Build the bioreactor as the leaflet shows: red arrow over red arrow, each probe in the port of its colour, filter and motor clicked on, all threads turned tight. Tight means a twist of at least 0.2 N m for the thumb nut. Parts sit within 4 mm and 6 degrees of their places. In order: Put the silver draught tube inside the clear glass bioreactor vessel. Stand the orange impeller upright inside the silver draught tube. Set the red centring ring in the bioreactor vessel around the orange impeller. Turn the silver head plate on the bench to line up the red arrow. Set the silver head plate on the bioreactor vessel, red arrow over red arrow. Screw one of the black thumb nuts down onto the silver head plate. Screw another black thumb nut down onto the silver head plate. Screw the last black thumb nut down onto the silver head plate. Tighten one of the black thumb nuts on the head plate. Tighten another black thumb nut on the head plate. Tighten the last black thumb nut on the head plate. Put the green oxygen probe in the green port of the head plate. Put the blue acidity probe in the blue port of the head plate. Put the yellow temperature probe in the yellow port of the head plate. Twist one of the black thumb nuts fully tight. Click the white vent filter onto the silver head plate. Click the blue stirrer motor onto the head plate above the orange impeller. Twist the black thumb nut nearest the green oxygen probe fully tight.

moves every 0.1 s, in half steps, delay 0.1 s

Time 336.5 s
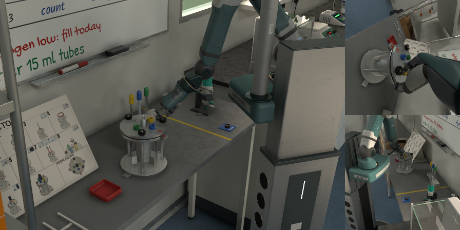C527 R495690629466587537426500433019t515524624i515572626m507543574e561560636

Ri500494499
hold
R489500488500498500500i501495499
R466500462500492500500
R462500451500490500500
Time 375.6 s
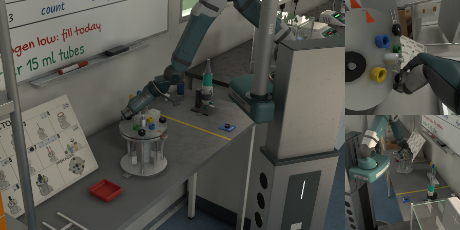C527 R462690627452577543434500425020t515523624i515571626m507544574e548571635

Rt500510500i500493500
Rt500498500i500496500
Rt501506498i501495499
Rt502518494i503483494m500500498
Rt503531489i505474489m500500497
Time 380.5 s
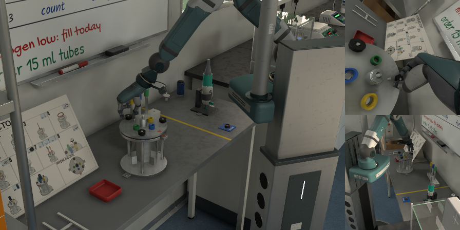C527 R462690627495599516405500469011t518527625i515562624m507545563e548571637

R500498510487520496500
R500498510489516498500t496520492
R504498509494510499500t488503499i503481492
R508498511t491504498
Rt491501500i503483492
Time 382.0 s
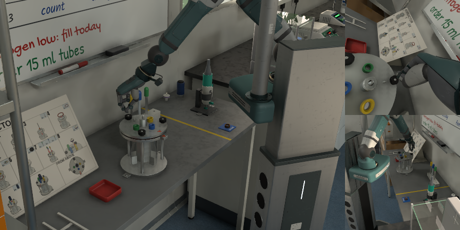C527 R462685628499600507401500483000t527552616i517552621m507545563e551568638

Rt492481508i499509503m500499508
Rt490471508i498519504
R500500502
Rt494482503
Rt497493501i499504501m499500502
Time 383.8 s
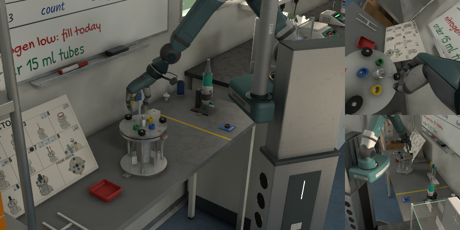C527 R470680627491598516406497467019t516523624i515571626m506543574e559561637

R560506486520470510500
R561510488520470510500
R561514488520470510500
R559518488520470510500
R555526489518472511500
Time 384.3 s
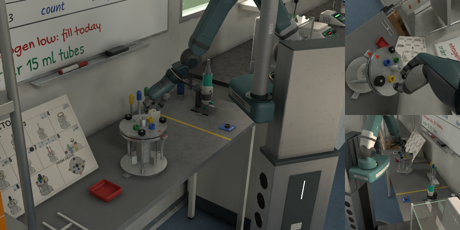C527 R486682624474592530420498440019t516523624i515571626m506543574e566557636

R539538492514480507500
R522546496507490505500
R508532498
hold
hold
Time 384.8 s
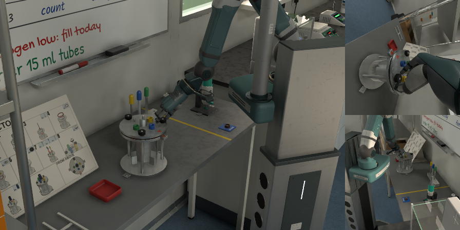C527 R494690623464586535430500429019t516523624i515571626m506543574e561560633

hold
R523502502
R542502506
R526500509
R496500509i500496499
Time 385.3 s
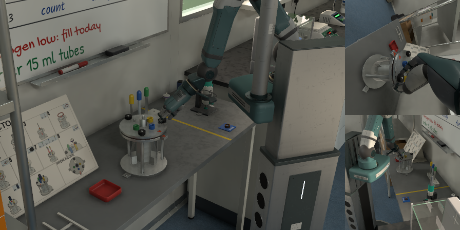C527 R499690623464587535430500429020t516523624i514574626m506544574e562559633

R478500514502504498500i501493499
R478500523500506498500i500492498
R485500529500508500500i500492498
R489500527500506500500i500491498
R470500494500500500500i501490499
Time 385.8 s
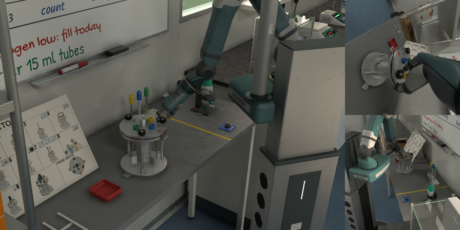C527 R496690626466587536428500431021t516523624i515575626m506544574e562560635

R453500460500492500500i501490499
R471500457500492500500i500496500
R503500475500494500500i499503501
R521498484500496500500t502507499i499505501
R522498479500494500500t505510500
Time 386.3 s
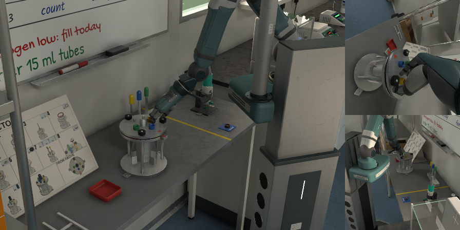C527 R490691621465587535430500429023t511516625i515566625m506544574e560561633

R515498471500494500500t507512499
R513496475500494500500t510515499
R533496510500502500500t513521498
R548496546500510502500t512524497
R530500549500512500500
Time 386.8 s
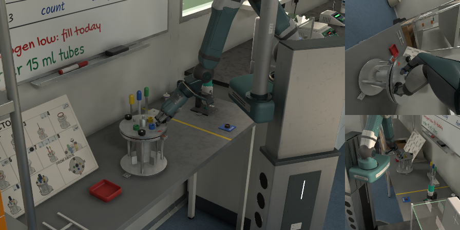C527 R496690617463587534433501426022t516520625i515570625m506544574e562560631

R498500533500508500500t498498500
R478500521500506500500t495493502i500499500
R471500528500508500500t495492502i499497500
R475500540500510500500
R476502545500510502500i498497499
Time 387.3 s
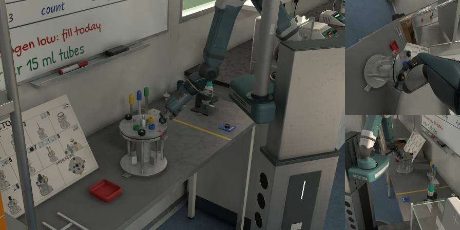C527 R499690623465587536429500430017t516526624i518572626m506544574e563559634

R476504542500508500500i498491499
R480502520i499489498
R480500492500500500500i499493499
R480500473500494500500i500499500
R499502465500490500500i500502500
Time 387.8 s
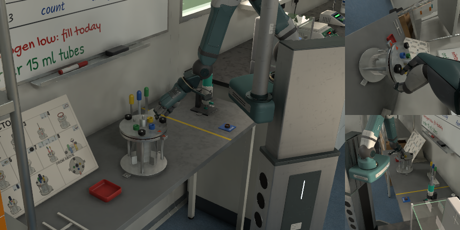C527 R493690629467587537426500433016t515524624i515567625m506544574e560560636

R520500466500490502500i500503501
R524500477505486507500
R512500489513482514500
R504502499516480517500
R504502499514484518500
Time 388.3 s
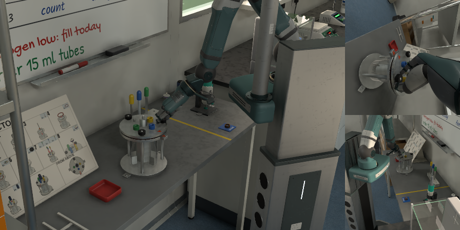C527 R495690622461584536432500426017t515524624i515570626m506544574e560561633

R504500499509490513500
R502500500
hold
hold
Rt500505500i500493500
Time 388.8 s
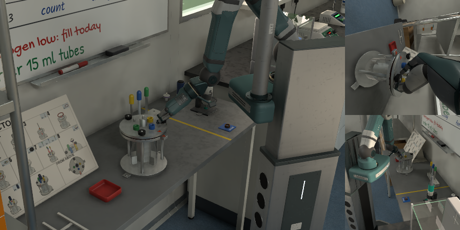C527 R495690622449577538440500420018t515524624i515570626m506544574e558562632

hold
Rt500505500i500493500
Rt500503499i500496499
Rt501515496i502486495m500500498
Rt502525491i504476490m500500497
Rt503529489i505473488
Rt503530488i505473487m500500497
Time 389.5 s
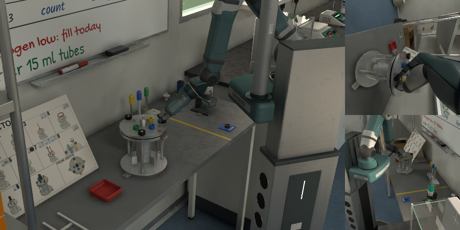C527 R495690622449577539440500420011t515527624i515563625m506544573e558562632

Rt503530488i506472487m500500497
Ri505472487m500500497
Rt502529489i504473488m500500497
Rt502528490i505474489m500500497
Rt502527490i505475489m500500497
R500500498500502498500t502526491i503476490m500500497
R498498500495506493500t502525491i504477490m500500497
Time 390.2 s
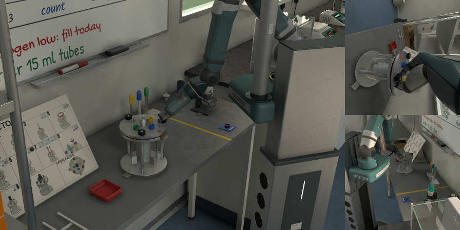C527 R495691622449577539440500420010t516528624i515562625m506544566e558562632

R496496501489512488500i504477491
R496496501486518482500
R494496501482522481500m500501499
R495496503480524480500i504478491m500501499
R495496503480526482500t503524492
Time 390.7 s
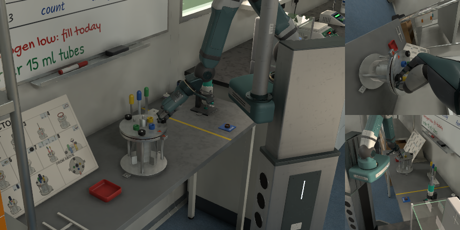C527 R495690622463586536431500428010t514528624i515562625m506544564e561560633

R495496505480526484500
R497496505483524487500t506526491
R497496505485520489500
R497496507491514494500
hold
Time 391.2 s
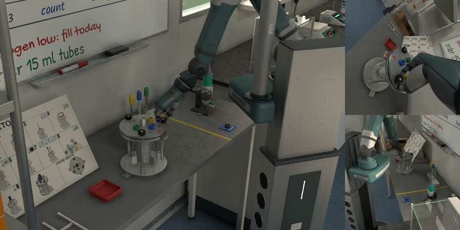C527 R494690622482595526417500445011t511527624i516561624m506545563e562559634

R501498504500502498500t510526491
hold
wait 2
Rt517526491i504480493
hold
hold
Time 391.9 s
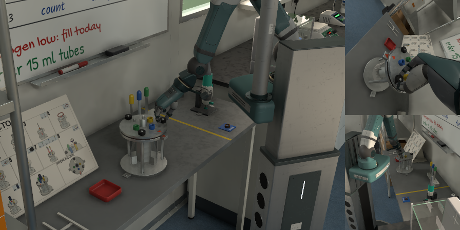C527 R494690622483595526416500446011t511527624i516561624m506545563e562559634

Rt515526491
Ri500480492
R503500504
hold
hold
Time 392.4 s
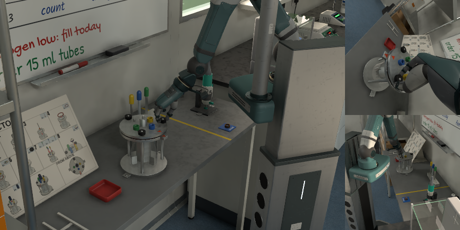C527 R494690622483595526416500445012t515526625i516561625m506545563e562559634

hold
R501500504496506499500
R499500504493512495500
R499500506489518494500
R499498506486520493500
R499498506489518494500
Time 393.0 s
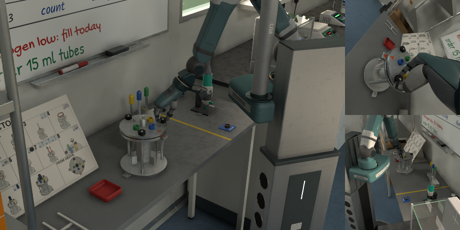C527 R494690622487596523413500450012t515526625i516561625m506545563e562559635

R499500506491516496500
R501500506493510497500
hold
hold
R501500506496508499500
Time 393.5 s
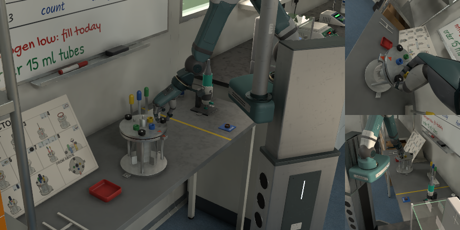C527 R494690622492598518409500459012t515526625i516561625m506545563e562559635

R501500506493512497500
R501500506491516496500
R499500506489520494500
R500500508489518496500
R500500510491516498500t498520493
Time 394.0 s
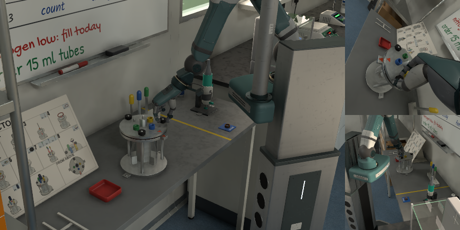C527 R494690622496599512406500467006t526531624i516561625m506545563e562559635

Rt488505498i503483493
Rt487494503i503487495
R508500511500502498500t491503499i503484493
hold
hold
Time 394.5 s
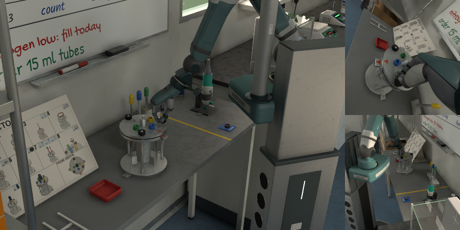C527 R493690622497600509404499473000t528550617i517557624m506545563e562559636

R508490511
R508482511
R508472511t495500500
R509470506
R506480501
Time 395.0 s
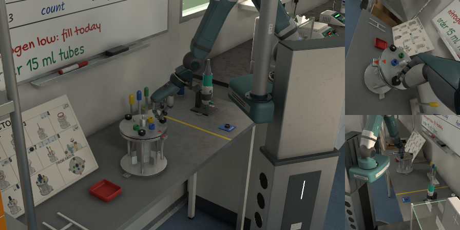C527 R493687623498600508403500474000t525551616i517555623m506545563e565558636

Rt497503499
R500500498t497503499
hold
hold
hold
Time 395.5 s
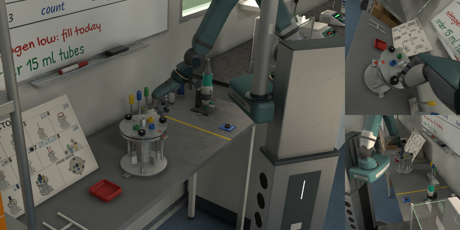C527 R494685623498600508403500474000t526550617i517552622m506545563e567556637

R498500502t490474507i498518503m500499512
Rt491474507i498519504
Rt491475506
Rt496488502m500500502
Rm500500501
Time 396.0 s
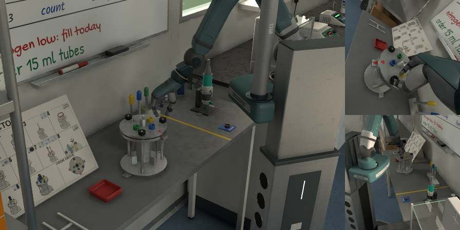C527 R494685623498600508403500474014t517527623i515569626m506544574e567556637

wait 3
Rt500501500
hold
hold
R498490513496508501500t500499500i500501499
R495482527492516502500
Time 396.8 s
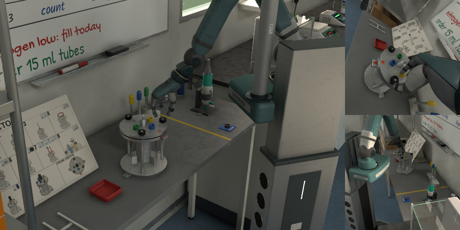C527 R494685623498600508403500474019t516523624i515571626m507544575e567556637

R493482544489526504500i500501500
R489488557487532505500
R486494564485534505500
R485496568485536507500
R487498570485536507500
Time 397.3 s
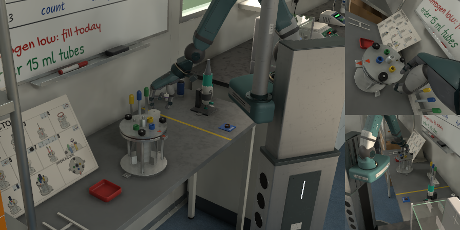C527 R492681634496600499400496496021t516522624i515572626m507544575e569555641

R487500570483536507500
R487502570483536507500
R488502572484536509500
R490502573484536509500
R490502573484536509500
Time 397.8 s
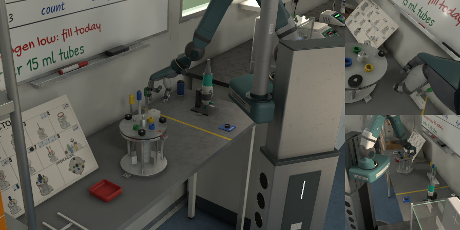C527 R488681648488599488404491526021t516522624i515572626m507544575e567556647

R488504574484536511500
R488506574484534511500
R488506574484534511500
R488506574482534514500
R489508576482534514500
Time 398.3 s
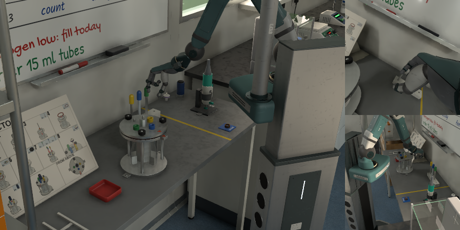C527 R484682667472594479420489559021t516522624i515572626m507544575e563559655

R489508576482534514500
R489508578483534516500
R489510578483534516500
R487512578483532516500
R489514578483532518500
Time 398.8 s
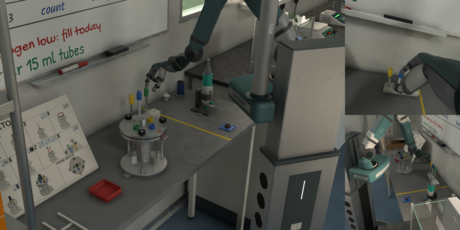C527 R481684684455586475440491579021t516522624i515572626m507544575e559564663

R489516578483532518500
R489520576483530518500
R492526563487524515500
R495526548490518512500
R498516529495510507500
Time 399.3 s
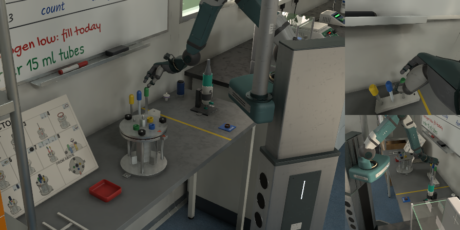C527 R476688704436573478466499594021t516522624i515572626m507544575e554572673

R500506512498504502500
hold
hold
R500516500
R500532500
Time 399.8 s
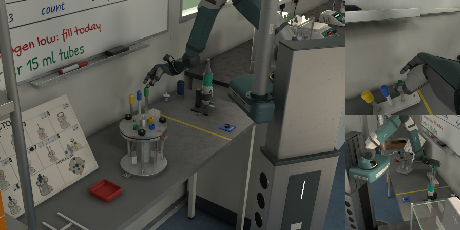C527 R476691708432571479470500595021t515522624i515572626m507544575e552575675

R500540500
R502536502
R502522500
hold
R500502500
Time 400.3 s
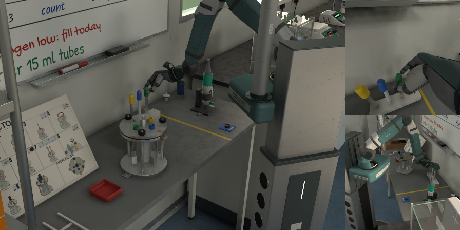C527 R476698708433571479470500595021t515522624i515572626m507544575e548581677

hold
Rt500504500i500493500
hold
Ri500493500
Rt500504500i500493500
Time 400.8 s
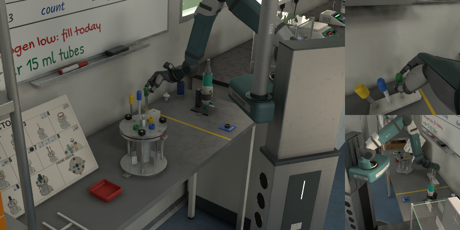C527 R476699708433571479470500595018t516523624i515569626m507544575e548581677

Ri500493500
Rt499503500i500493500
Rt499501500i500494499
Rt500504499i501494498m500500499
Rt501510498i502489496m500500497
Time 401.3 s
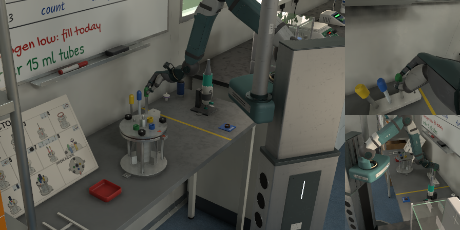C527 R476699708433571479470500595010t515527624i515560627m507544575e548581677

Rt501514496i502487495
Rm500500497
Rt501515496i502487495m500500497
Rm500500497
Rm500500497
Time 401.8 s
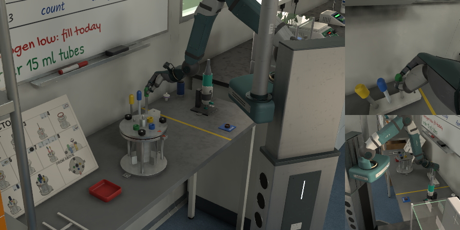C527 R476699708433571479470500595008t515528624i516558626m507544571e548581677

hold
R500494500t501514497i502487496m500500497
R500474500
R501450496
R499430476500496500500t502514496m500500497
R498422451500492500500
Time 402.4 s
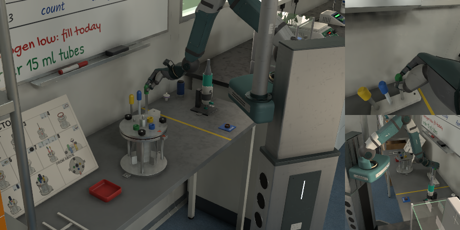C527 R476694708432571479470500595008t515528624i516559626m507544567e550577676

R496424427500486500500
R494432409500484500500t501513496m500501498
R494440399500480500500
R493442395500480500500
R493444393500478500500
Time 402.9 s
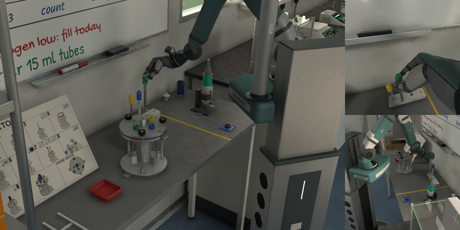C527 R475676689435571471459500591008t516528624i516559626m507545563e560563663

R493446393500478500500
R493448391498478500500
R493450391498478498500
R492450389500476500500
R492452389500476500500
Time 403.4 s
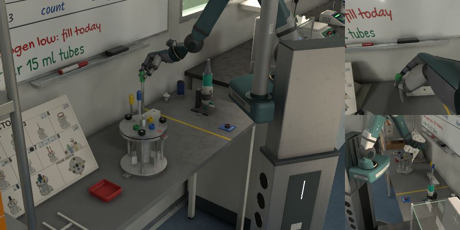C527 R474662663442571460443500582009t516528624i516559626m507545563e571554651

R492452387500476500500
R492454387498476500500
R491458385498476500500
R493464385500476500500
R493472385500476500500
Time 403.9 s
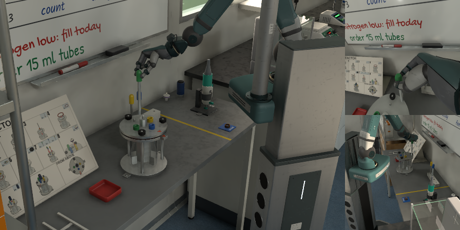C527 R472651635451571449427500569009t516528624i516559626m507545563e579550643

R494486389500478500500
R495508413498482500500
R497526442500488500500
R498522472
R500510488
